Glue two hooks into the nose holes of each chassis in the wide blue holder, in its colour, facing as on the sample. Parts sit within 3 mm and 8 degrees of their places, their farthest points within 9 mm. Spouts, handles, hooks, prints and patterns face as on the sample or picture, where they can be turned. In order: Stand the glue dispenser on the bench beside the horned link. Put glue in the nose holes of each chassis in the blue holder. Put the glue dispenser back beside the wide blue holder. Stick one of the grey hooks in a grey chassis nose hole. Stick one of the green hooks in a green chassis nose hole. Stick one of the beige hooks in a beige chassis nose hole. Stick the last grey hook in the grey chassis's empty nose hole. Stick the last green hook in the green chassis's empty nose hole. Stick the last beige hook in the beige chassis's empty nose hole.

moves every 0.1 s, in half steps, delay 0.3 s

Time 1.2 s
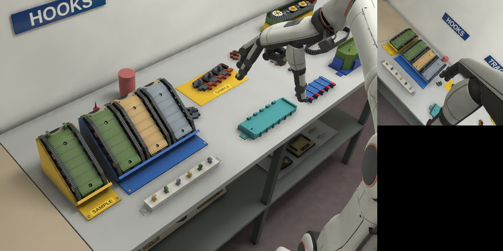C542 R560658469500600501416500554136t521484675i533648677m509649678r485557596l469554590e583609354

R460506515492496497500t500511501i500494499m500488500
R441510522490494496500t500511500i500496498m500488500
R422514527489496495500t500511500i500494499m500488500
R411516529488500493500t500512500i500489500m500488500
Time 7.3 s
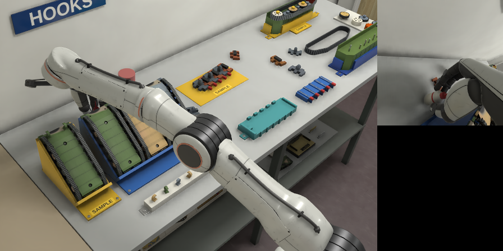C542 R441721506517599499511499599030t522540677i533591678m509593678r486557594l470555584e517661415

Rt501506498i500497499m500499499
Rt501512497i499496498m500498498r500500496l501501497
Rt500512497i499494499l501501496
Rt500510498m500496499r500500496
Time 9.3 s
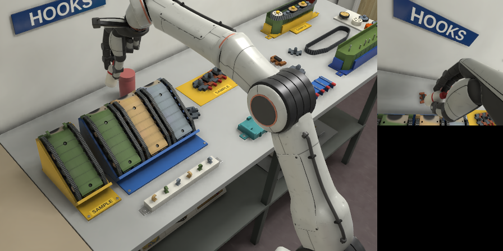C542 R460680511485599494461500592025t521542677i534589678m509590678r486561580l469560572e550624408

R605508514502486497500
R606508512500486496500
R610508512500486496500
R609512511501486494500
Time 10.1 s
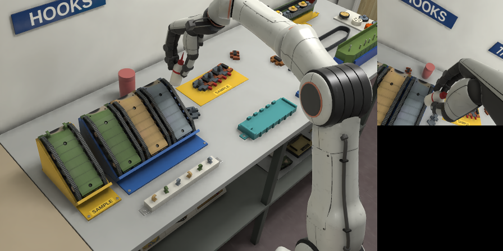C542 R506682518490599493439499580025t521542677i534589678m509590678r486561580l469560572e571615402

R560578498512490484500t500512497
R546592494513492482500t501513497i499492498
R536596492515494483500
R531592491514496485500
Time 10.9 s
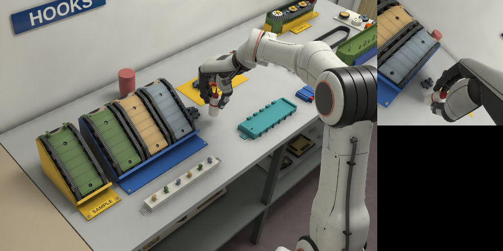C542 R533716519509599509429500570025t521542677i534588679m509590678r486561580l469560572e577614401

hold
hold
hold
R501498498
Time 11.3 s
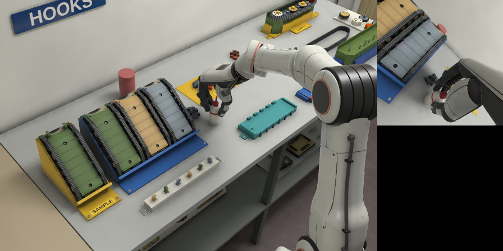C542 R533721519510599510429500570025t521542677i534588679m509590678r486561580l469560572e576615402

Rt501509498i499495499m500496499
R501500498t500503500i500499500m500499500
Rt500499500i500501500m500501500
Rt500499500i500501500m500501500
R501498498499500502500t500498500i500502500m500502500
R504500500488502511500t500498500i500502500m500503500
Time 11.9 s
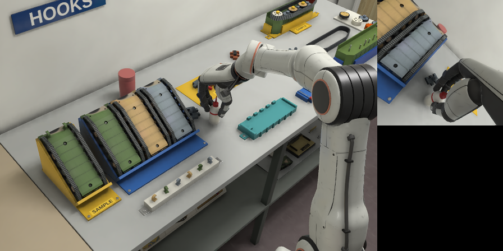C542 R533721519510599510429500570028t521541677i534589679m509590678r486561580l469560572e576615402

R507500504477506526500t500494499i500508499m500506499r500499502l500499502
R511500509468510536500t500492499i500510499m500509499r500499505l501497504
R511502509463512541500t500494500m500506500r500498505l501497508
R514504508461512544500r500498509l500499505
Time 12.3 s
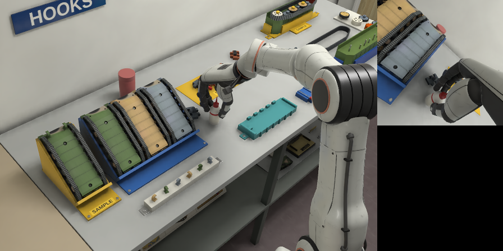C542 R534721519501600501430500572035t521538677i534593679m509594678r486560580l469559573e577616406

R512506507462514545500l500499503
R512508507463514548500i499500500r500499507l501500502
R511508505466512547500r500500503l501500502
R512510503466512547500r500500502l501500502
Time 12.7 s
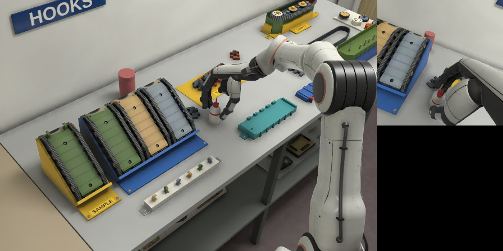C542 R534721519474594478436500577048t521532677i534601678m509600678r486558589l469557580e581621416

R511512502469512546500l500500503
R509512501471512543500
R507510500478510536500l500499502
R504504498488506519500l501499501
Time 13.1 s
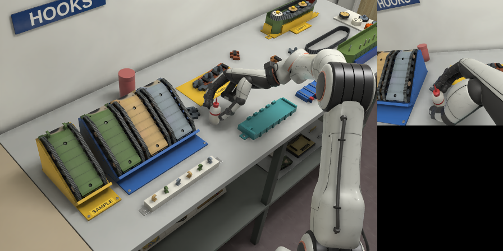C542 R535722520442571460443499582048t521532677i533601678m509600678r486557593l470556582e587631429

hold
hold
R499500497
hold
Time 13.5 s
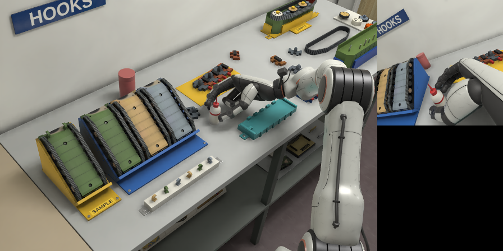C542 R535723520427552456448499585048t521532677i533601678m509600678r486557594l470555585e592639436

hold
R498500496
hold
R498498496
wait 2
Rt500502500
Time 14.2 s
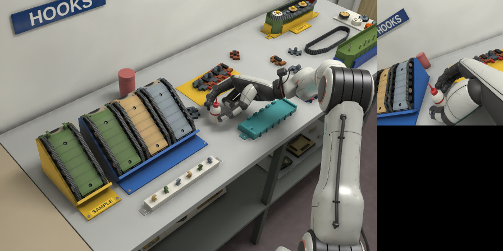C542 R535723520427552456448499585048t521532677i533601678m509600678r486557594l470555585e592639436

R501500498499500502500t500506500i500496500m500495500
R504500498
R504500498t500505500i500496500m500495500
R501496498t500505500i500496500m500495500
R501484498i500496500m500495500
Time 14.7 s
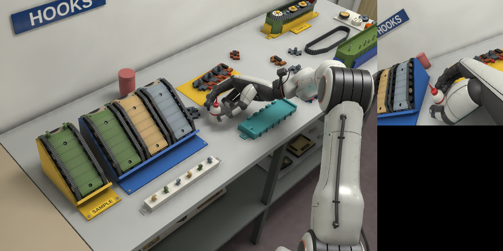C542 R535724520427552456448499585039t521537677i533598678m509596678r486557594l470555585e592639436

R504464500501498498500t500505500i500496500m500495500
R505434503507496493500t501500500i500496500m500500499
R504410505514490485500i500496500m500501499
R493390503524480473500t500503499i501500500m500498499
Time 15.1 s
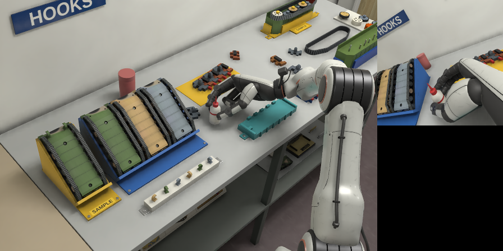C542 R536720520427552455447499585031t521541677i533593678m509592678r486557594l470555585e592638435

R480390497530470460500t501509498i500499499m500496499r500500499l500500499
R451400488533464450500t501514497i499497499m500494499r500500496l501500496
R425420481533460447500t501514496i499494498m500493498
R404446473529458445500t501513497r500500496l501501496
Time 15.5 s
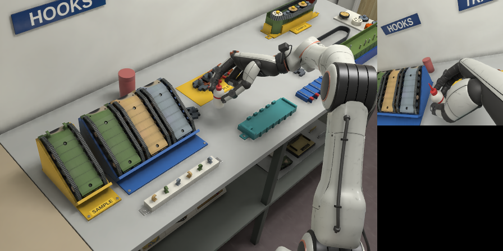C542 R536703521440567456439497579030t521540677i534592678m509592677r486557593l470555585e590631429

R400464468528460444500r500500496l501501496
R396472466531462444500r500500496
R397474464532466445500r500501496l500501497
R401478462535468444500r499501496l500501497
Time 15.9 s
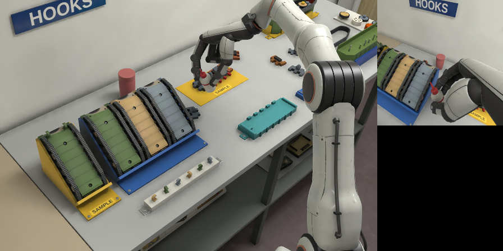C542 R519689516492594466418513556027t521543677i534592678m509591678r486557588l470556579e574626422

R401480459537470445500
R396480459539470444500i499495499r499501496l500501497
R401482459543472447500
R399486458546474449500
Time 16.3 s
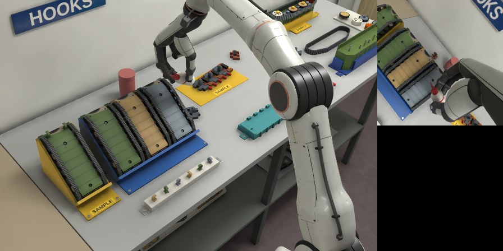C542 R500684510537593493417536543027t521543677i534592677m509591678r486558583l470557575e557627416

R400486456548474450500r500502499l500501499
R397488457551476452500
R401490459553476457500
R397500457551476459500r500502499
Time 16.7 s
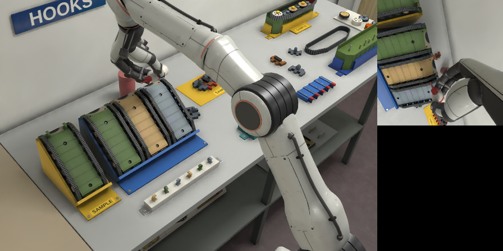C542 R482680504565572526426551543028t522543677i534592678m509591678r486558580l469558573e544629410

R398512460548476461500
R406532465542478467500
R421546472534482472500
R446544481521488482500
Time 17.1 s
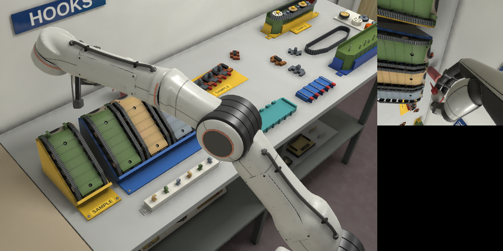C542 R460677497574534558435555552027t522543677i534592678m509591678r486561580l469559572e527636400

R464532489509494489500
R485514498
R497508501500498500500
hold
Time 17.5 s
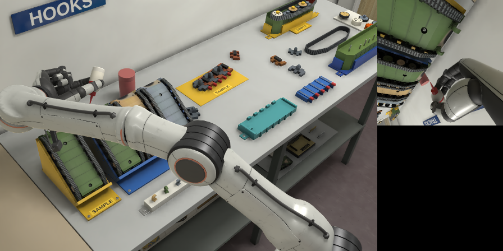C542 R443683491571507570438555557027t522543677i534592678m509591678r486561579l469559572e513650395

R506498501500500500500
hold
hold
Rt500512497m499492497
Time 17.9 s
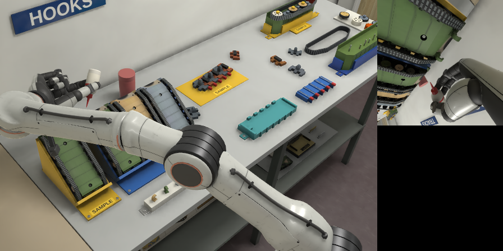C542 R442685491570506571438555556027t522543677i534592678m509591678r486561579l469559572e512651395

hold
R504498500
R506498501
R505498503
hold
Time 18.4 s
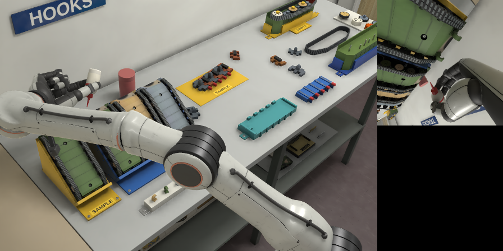C542 R442685492571506571438555557027t522543677i533592678m509591678r486561579l469559572e512651395

hold
hold
R505514496
R506528494
R505530496
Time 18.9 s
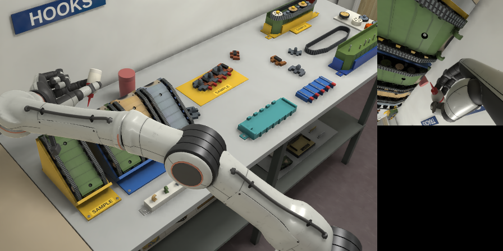C542 R443685492571506571438555557027t522543677i533592678m509591678r486561579l469559572e513651395

R503520499
R503516499
R504508500
R506490501
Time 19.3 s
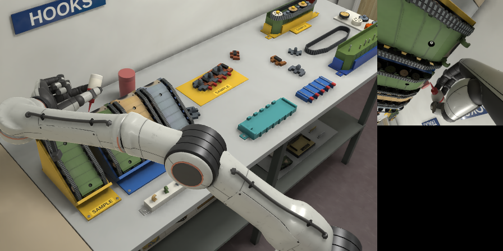C542 R443690491571506571438555557027t522543677i533592678m509591678r486561579l469559572e512651395

R511474509
R537478535
R562494555
R551508543
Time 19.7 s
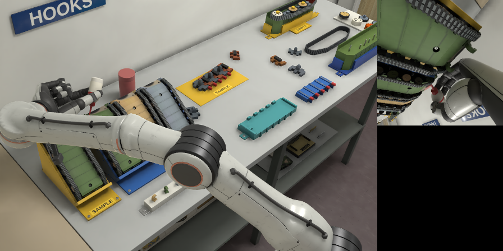C542 R443690491570506571438555557027t521543677i533592678m509591678r486561579l469559572e513650395

R519514514
R501516498
R501512498
R503492502
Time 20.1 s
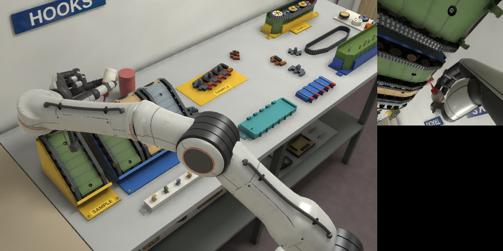C542 R453690500571506570438555557027t521543677i533592678m509591678r486561579l469559572e518644398

R507472507
R522464518
R536470529
R541484537
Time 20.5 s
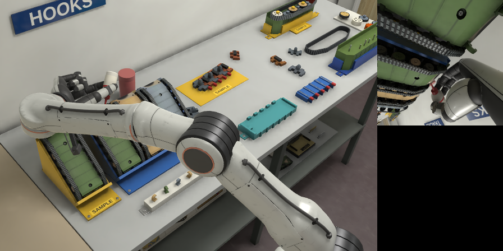C542 R452691500571506571439555557027t521543677i533592678m509591678r486561579l469559572e518644398

R537494535
R523498519
R512498507t499511498m500491497
hold
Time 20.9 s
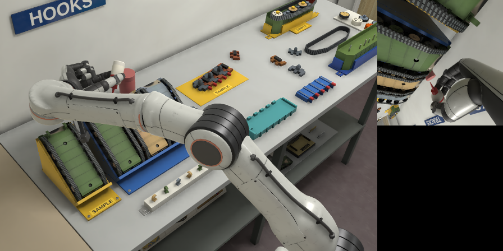C542 R459686507571506571438555557027t521543677i533592678m509591678r486561579l469559572e523640400

hold
Rt500513497m500492497
hold
hold
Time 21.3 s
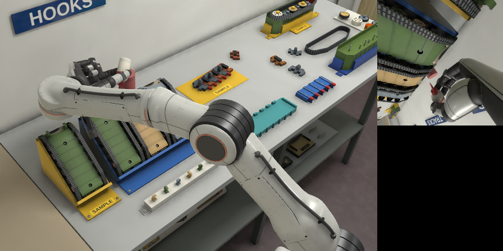C542 R461686509571506571438555557028t521542677i533591678m509590678r486561579l469559572e524639400

hold
R501496498
hold
R501498498
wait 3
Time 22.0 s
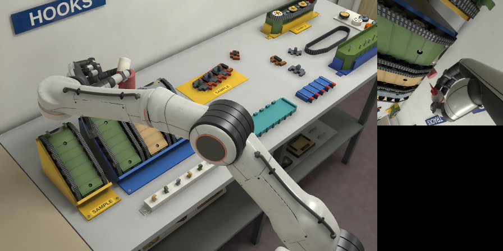C542 R461686508571506571438555557028t521542677i533591678m509590677r486561579l469559572e524639400

R502512501
R499524502
R500526500
R501518498
R503514499
R502508501
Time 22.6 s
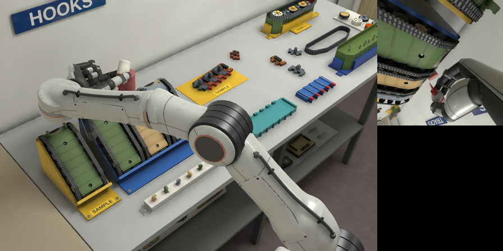C542 R461689509571506571438555557028t521542677i533591678m509590677r486561579l469559572e523640401

R505490503
R511474509
R538478533
R562496555
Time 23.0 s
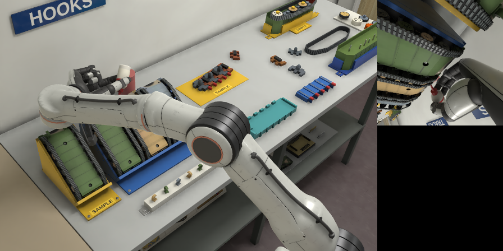C542 R460692509571506571439555557028t521542677i533591678m509590677r486561579l469559572e523641401

R552510544
R519514514
R499514497
R501508498
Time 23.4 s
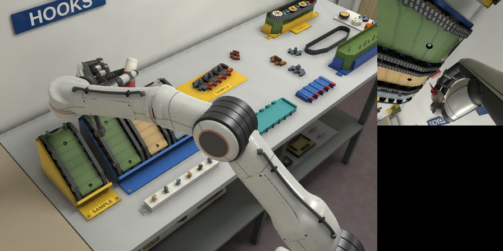C542 R468689515571506571439555557028t521542677i533591678m509590677r486561579l469559572e527638403

R503490502
R508472505
R522466518
R535472531
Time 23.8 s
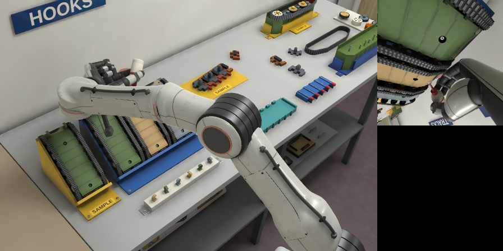C542 R470692517571506571439555557028t521542677i533591678m509590677r486561579l469559572e528637404

R541486537
R536496532
R523498519
R510496506t501513496i500497499
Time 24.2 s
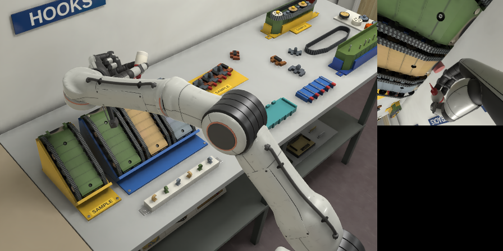C542 R475686522571506571439555557028t521542677i533591678m509590677r486561579l469559572e532635405

R503498499
hold
hold
hold
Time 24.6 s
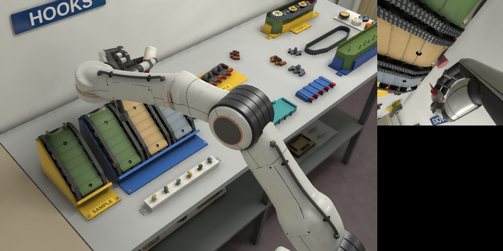C542 R479686526571506571438555557027t521542677i534591678m509590678r486561579l469559572e533634406

R504510498
R506520499
R504522500
R503516499
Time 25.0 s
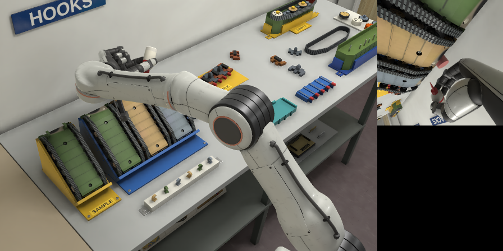C542 R479687526571506571438555557027t522542677i534591678m509590678r486561579l469559572e533634406

R501514498
R501508498
R503490502
R512472507
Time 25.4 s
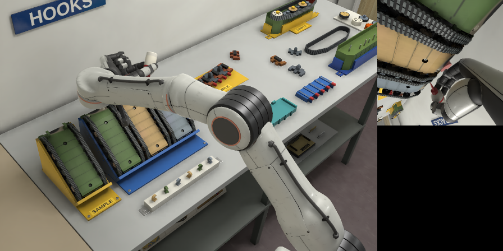C542 R479691526571506571439555557027t522542677i534591678m509590678r486561579l469559572e532635406

R538478533
R560496554
R549512542
R518514513
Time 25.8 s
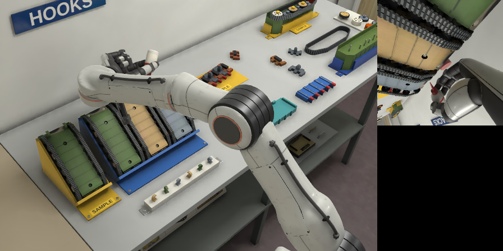C542 R482688529571506571438555557027t522542677i534591677m509590677r486561579l469559572e534634407

R501512498
R499508497
R503490499
R505472503
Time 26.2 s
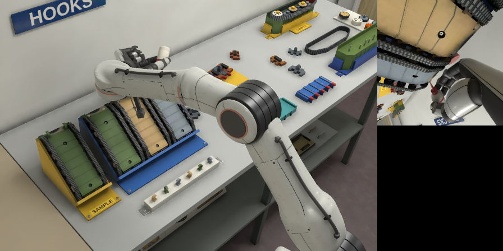C542 R488691535571506571439555557027t522542677i534591677m509590677r486561579l469559572e536634410

R505462503
R503466499
R501480498
R501492498
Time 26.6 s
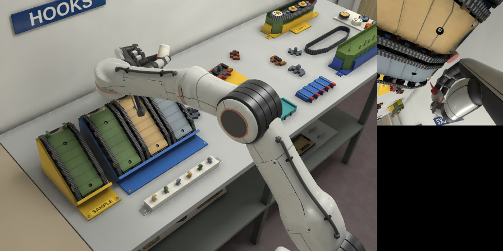C542 R489687535570506571439555557027t522542677i534591677m509590677r486561579l469559572e537633409

hold
hold
R511474497495506511500
R525454494489512521500
R546454491479522534500
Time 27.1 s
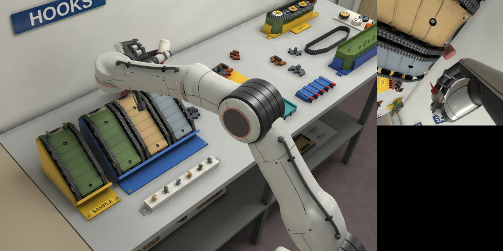C542 R489685535571506571438555557027t522542677i534591677m509590678r486561579l469559572e538632409

R562478487468528544500
R567494487460530548500
R564506488457528551500
R559514492458526552500
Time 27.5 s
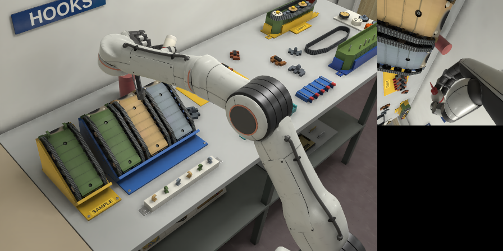C542 R494679533574522563436551558027t522542677i534591677m509590678r486561579l469559572e542629408

R558514494458524552500
R556514493460522553500
R561516493459522554500
R559516492461522556500
